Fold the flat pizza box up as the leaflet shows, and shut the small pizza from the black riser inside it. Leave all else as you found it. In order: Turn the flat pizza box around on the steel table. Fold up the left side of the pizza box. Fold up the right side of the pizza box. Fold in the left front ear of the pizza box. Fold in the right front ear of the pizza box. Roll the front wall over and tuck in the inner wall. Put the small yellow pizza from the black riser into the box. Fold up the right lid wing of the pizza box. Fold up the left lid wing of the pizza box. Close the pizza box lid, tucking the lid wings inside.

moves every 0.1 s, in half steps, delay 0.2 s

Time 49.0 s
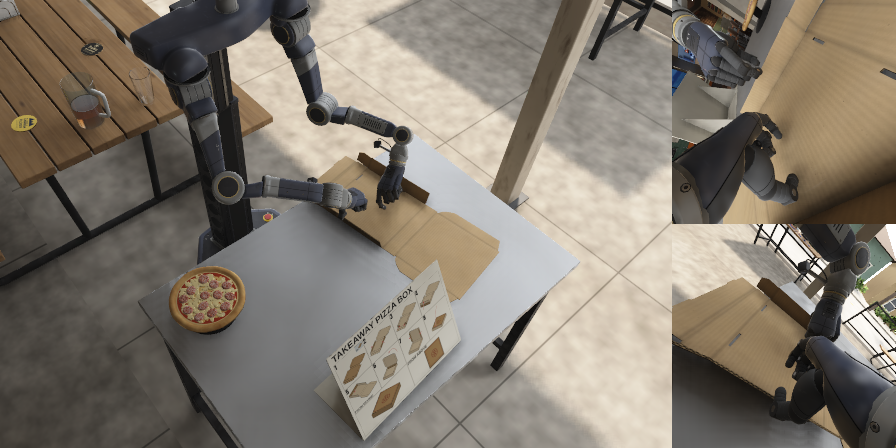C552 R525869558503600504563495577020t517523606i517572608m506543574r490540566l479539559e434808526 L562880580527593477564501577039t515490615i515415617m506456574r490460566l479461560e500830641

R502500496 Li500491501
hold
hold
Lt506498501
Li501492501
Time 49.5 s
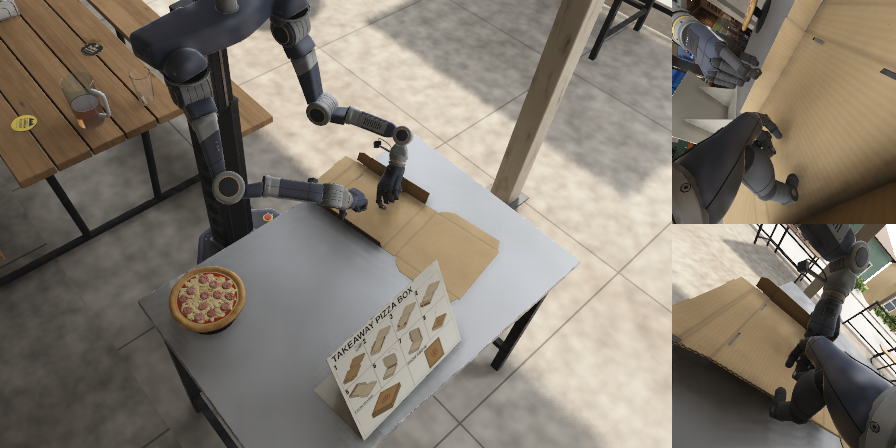C552 R525869558503600504563495577020t517522606i517572608m506543574r490540566l479539559e434808527 L562880580527593477564500577040t515490615i515414617m506456574r490460566l479461560e500830641

R498502499 L491500500i501493501
L491456500t507499501
L494412499t505499500i501499500
L496388500t497501499i500506499e508490484
L495412504t494502499i499507499
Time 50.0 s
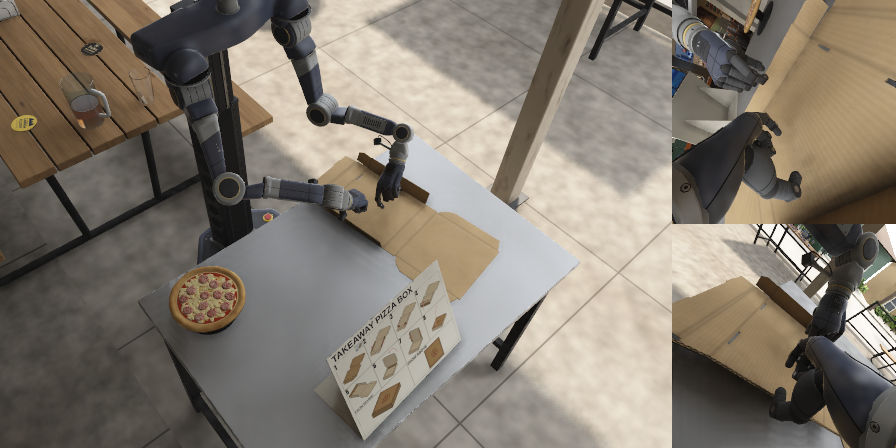C552 R526870557503600504563495577020t517522606i517572608m506543574r490540566l479539559e434808526 L562874579527594478564500577042t521489616i516408618m506456574r490460566l479461560e499830641

L498458504i499506499
hold
R500500500
hold
hold
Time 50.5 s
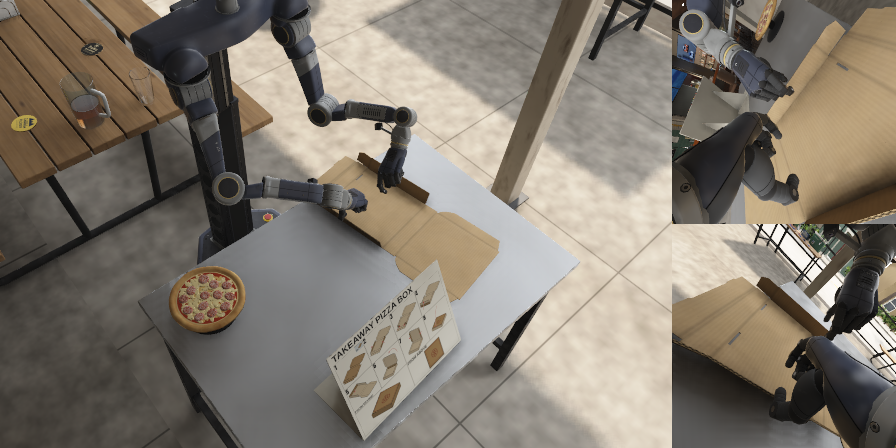C552 R525869557503600504563495577020t517522606i517572608m506543574r490540566l479539559e434808526 L561859580527594478564500577040t515490615i515415616m506456574r490460566l479461560e501829639

hold
L498496499
L501492494498500499500
L504488488497502496500e512496502
L506482480494504495500e517496507
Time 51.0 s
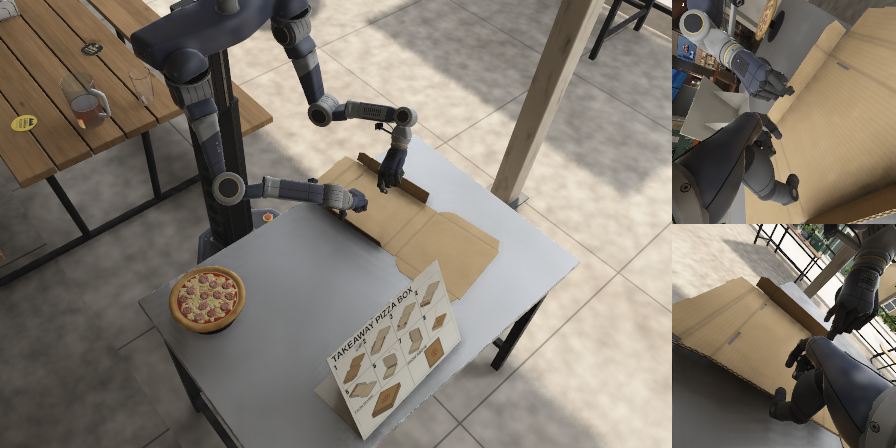C552 R525869557503600504563495577020t517522606i517572608m506543574r490540566l479539559e434808526 L561859580527594478564500577040t515491615i515415616m506456574r490460566l479461560e501829639

L509474478492504494500e520492508
L509470473492504494500e527490509
L508468471493504492500e529488513
L507468470493504492500e532488517
L507468470492504494500e536484518
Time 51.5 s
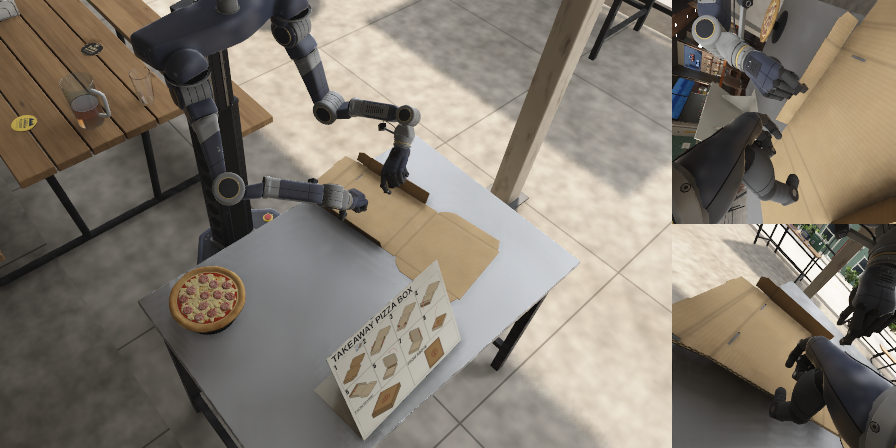C552 R525869557503600504563495577020t517522606i517572608m506543574r490540566l479539559e434808526 L564853573531591472566501575040t515491615i515415616m506456574r490460566l479461560e505827641

L505472473492504494500e538482522
L502476479494506495500e540482527
L499484484495506497500e541480530
L500492491e540478532
L499500497500502500500e536476535
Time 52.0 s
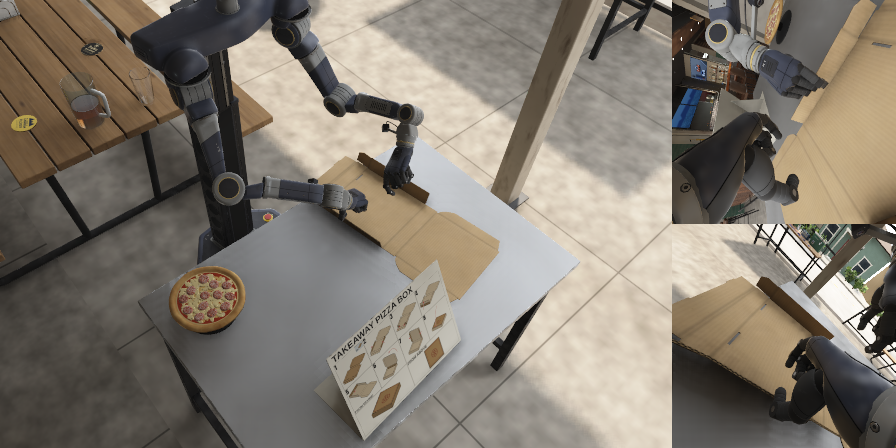C552 R525869557503600504563495577020t517522606i517572608m506543574r490540566l479539559e434808526 L566845565534587465570501572040t515491615i515415616m506456574r490460566l479461560e514823647

L497510505503500504500e535474536
L496516512504500505500e533474537
L497524519504498505500e528476537
L499528524506496505500e525476538
L499530529507496508500e523476534
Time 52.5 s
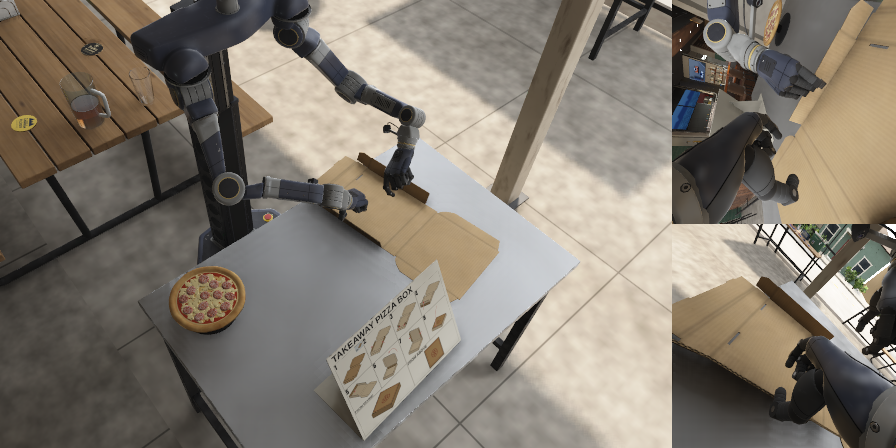C552 R525869557503600504563495577020t517522606i517572608m506543574r490540566l479539559e434808526 L566848566532589467570501571040t515491615i515415616m506456574r490460566l479461560e524817657

L500532531507496508500e517478532
L499530533508494506500e515480528
L498526530506494505500e512482524
L498522526504496505500e509486518
L499516520504496505500e508490511
